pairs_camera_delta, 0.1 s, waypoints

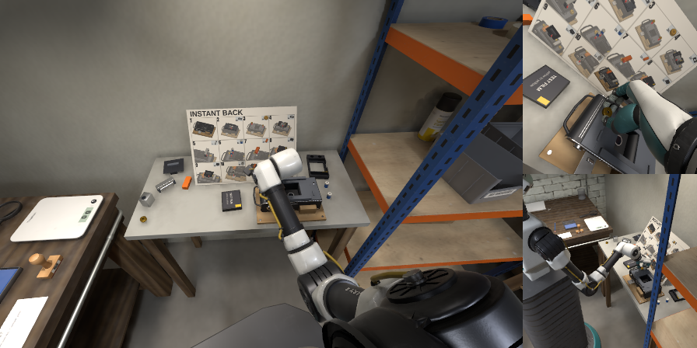R 30 37 797, -1 70 72, -20 -70 68, 12, tips 15 34 124, 24 62 125, 5 61 125, -10 41 57, -22 41 52. Base. Head -26 46. Camera 1537, 0 -69 -72

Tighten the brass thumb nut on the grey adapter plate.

position x=-2 y=+0 z=-1 rotation rx=+0.0 ry=+26.4 rz=+26.1 grip=-12 thumb thumb_x=+3 thumb_y=+20 thumb_z=-8 index index_x=-2 index_y=-11 index_z=-4 middle middle_x=+0 middle_y=-11 middle_z=-5 ring ring_x=+0 ring_y=+0 ring_z=+0 little little_x=+0 little_y=+1 little_z=-1 | base forward=+0 left=+0 turn_left=+0.0 | head pan=+0.3 tilt=+0.0
